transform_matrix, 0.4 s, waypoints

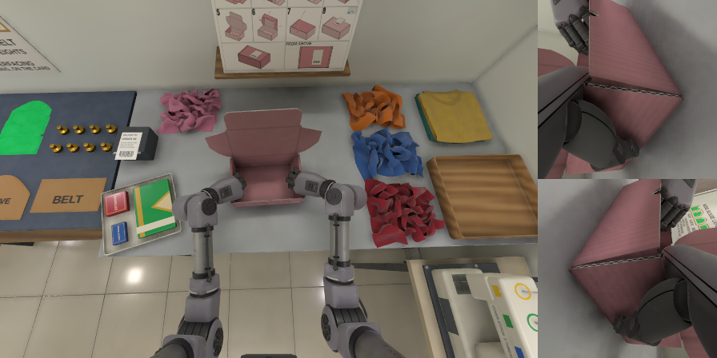R 498 -114 827, 61 7 -79, 2 99 10, 21, tips 15 37 124, 23 74 125, 5 72 126, -13 72 122, -33 69 110. L 479 124 821, 59 3 -81, -16 98 -8, 4, tips 11 -34 124, 21 -51 123, 5 -54 123, -12 -56 121, -31 -60 109. Base. Head 0 69. Camera 216 0 1570, 36 0 -93, 0 -100 0
right matrix: -0.794 0.016 0.608 0.498 0.073 0.995 0.069 -0.114 -0.604 0.099 -0.791 0.827; gripper: 0.021; thumb: 0.015 0.037 0.124; index: 0.023 0.074 0.125; middle: 0.005 0.072 0.126; ring: -0.013 0.072 0.122; little: -0.033 0.069 0.110
left matrix: -0.793 -0.163 0.587 0.479 -0.179 0.983 0.031 0.124 -0.582 -0.080 -0.809 0.821; gripper: 0.004; thumb: 0.011 -0.034 0.124; index: 0.021 -0.051 0.123; middle: 0.005 -0.054 0.123; ring: -0.012 -0.056 0.121; little: -0.031 -0.060 0.109
base: 0.000 0.000 0.000
head: 0.000 1.200

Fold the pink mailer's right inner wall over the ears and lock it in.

right matrix: -0.813 0.009 0.582 0.498 0.070 0.994 0.083 -0.113 -0.577 0.108 -0.809 0.827; gripper: 0.023; thumb: 0.015 0.036 0.124; index: 0.023 0.075 0.125; middle: 0.005 0.073 0.126; ring: -0.013 0.073 0.122; little: -0.033 0.070 0.110
left matrix: -0.792 -0.159 0.589 0.478 -0.176 0.984 0.029 0.126 -0.584 -0.081 -0.807 0.820; gripper: 0.000; thumb: 0.017 -0.062 0.112; index: 0.020 -0.033 0.113; middle: 0.005 -0.050 0.121; ring: -0.012 -0.053 0.120
head: -0.002 1.200
